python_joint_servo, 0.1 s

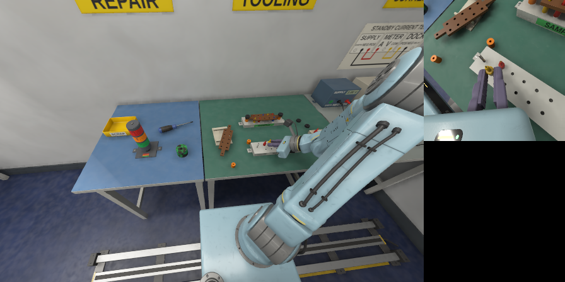R joints 53 23 7 136 54 66 8, 406 -143 76, 58 59 -57, 72 -70 0, 11. Torso joints 352. Base. Camera 17 177 585, 64 -6 -77, -10 -100 0
arm.servo_j([0.928, 0.405, 0.118, 2.366, 0.944, 1.160, 0.134])
arm.gripper.move(0.011)
torso.move(0.352)
base.move(0.000, 0.000, 0.000)

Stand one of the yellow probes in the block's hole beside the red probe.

arm.servo_j([0.929, 0.412, 0.117, 2.369, 0.950, 1.156, 0.124])
arm.gripper.move(0.002)
